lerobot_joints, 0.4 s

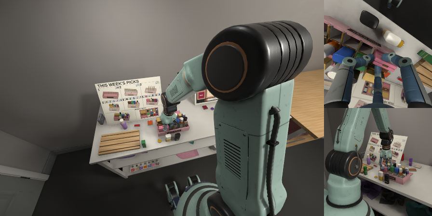R joints -9 18 121 1 31 -80, 385 73 83, 1 3 -100, 4 100 3, 21, tips 0 -18 146, 17 9 147, -16 9 147. Torso joints 249. Base. Camera 49 191 693, 62 -16 -77, -25 -97 0
{"j1.pos": -9.1, "j2.pos": 18.3, "j3.pos": 120.8, "j4.pos": 0.9, "j5.pos": 31.1, "j6.pos": -79.7, "grip.pos": 15, "thumb_x.pos": 0.0, "thumb_y.pos": -17.9, "thumb_z.pos": 145.8, "index_x.pos": 16.5, "index_y.pos": 9.3, "index_z.pos": 146.6, "middle_x.pos": -16.0, "middle_y.pos": 9.0, "middle_z.pos": 146.7, "t1.pos": 249.3, "forward.pos": 0.0, "left.pos": 0.0, "turn_left.pos": 0.0}

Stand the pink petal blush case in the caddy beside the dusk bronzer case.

{"j1.pos": -9.1, "j2.pos": 18.3, "j3.pos": 120.8, "j4.pos": 0.9, "j5.pos": 31.2, "j6.pos": -79.8, "grip.pos": 21, "thumb_x.pos": 0.0, "thumb_y.pos": -22.6, "thumb_z.pos": 146.7, "index_x.pos": 19.8, "index_y.pos": 11.4, "index_z.pos": 146.6, "middle_x.pos": -19.8, "middle_y.pos": 11.5, "middle_z.pos": 146.7, "t1.pos": 249.3, "forward.pos": 0.0, "left.pos": 0.0, "turn_left.pos": 0.0}
